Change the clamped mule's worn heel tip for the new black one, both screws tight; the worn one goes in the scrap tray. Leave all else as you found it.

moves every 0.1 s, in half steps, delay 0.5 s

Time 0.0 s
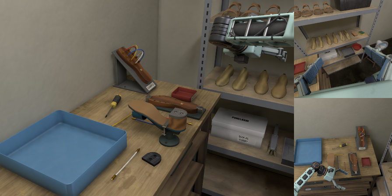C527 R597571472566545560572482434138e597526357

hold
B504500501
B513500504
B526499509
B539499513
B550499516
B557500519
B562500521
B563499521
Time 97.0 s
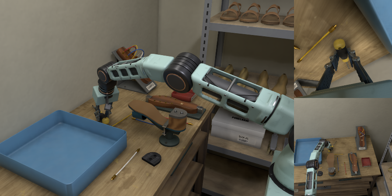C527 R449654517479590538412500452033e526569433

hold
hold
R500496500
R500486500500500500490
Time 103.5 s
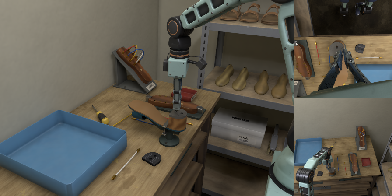C527 R524613466501600500488500401007e576506406

R472590477498446502500
R478588480498452502500
R482576486500460502500
R488552488502470502500
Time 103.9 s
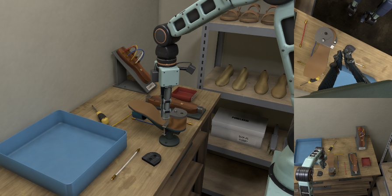C527 R513623456501600500538500408007e571508408

R494530492500482502500
R498512496
hold
R500498500500500500500
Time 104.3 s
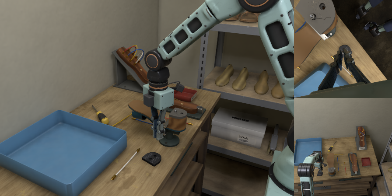C527 R508641452501600499569499427007e562514414

hold
hold
hold
R498512500e488506498
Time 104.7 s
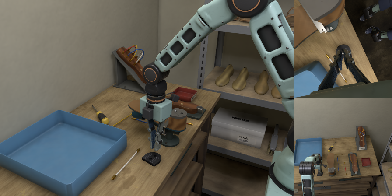C527 R507645451500600500574500433007e560515415

R498524500
R496530500
R498528500
R500522500
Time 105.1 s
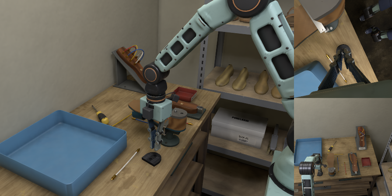C527 R507645451500600500574500433007e560515415

R500516500
R500512500
R500510500
hold
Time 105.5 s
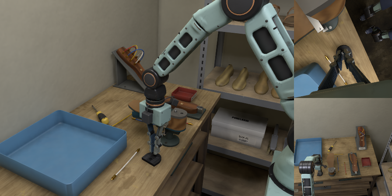C527 R507651451500600499574499433007e557518416

hold
R500502500500500500510
hold
hold
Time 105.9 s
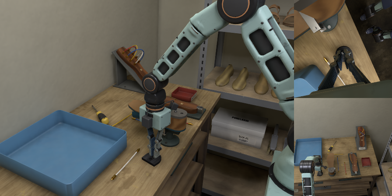C527 R507654451500600500574500433007e555519417

hold
R500500500
R500490500
R500480500
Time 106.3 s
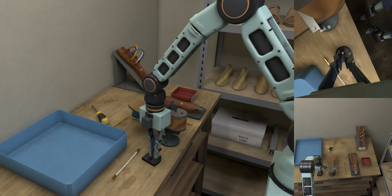C527 R507654451500600500574500433016e555519417

R502472502500506500500
R504466506500516500500
R508444512500528500500
R512422516500540498500
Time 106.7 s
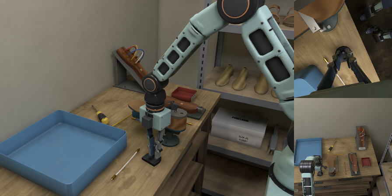C527 R507653450500600500574500433018e556518417

R514406518500550498500
R516402520500554500500
R519408524500554500500
R523420529500554498500
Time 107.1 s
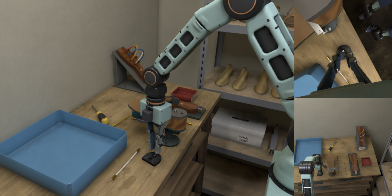C527 R508644452500600500566500425018e560515414

R529444537500556498500
R535464543500558498500
R541478549500560500500
R543486553500558500500
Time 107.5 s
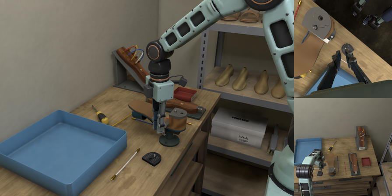C527 R512622457500600500528500404018e569509408

R541492549500554500500
R535494543500546498500
R525494531502532498500
R514496518502518500500
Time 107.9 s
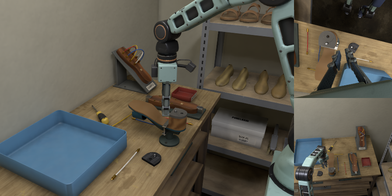C527 R518614465500600500490500401018e573507407

R506500508500510500500
hold
hold
hold
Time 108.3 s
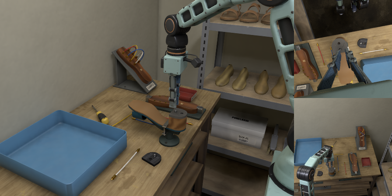C527 R526613474500600500457500410018e573508410

R500512498
R500526498502498500500
R500536500
R500536500
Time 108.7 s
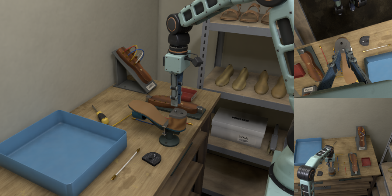C527 R527613476500600499453500412018e573508410

R500526500
R500512500
R500506500
hold
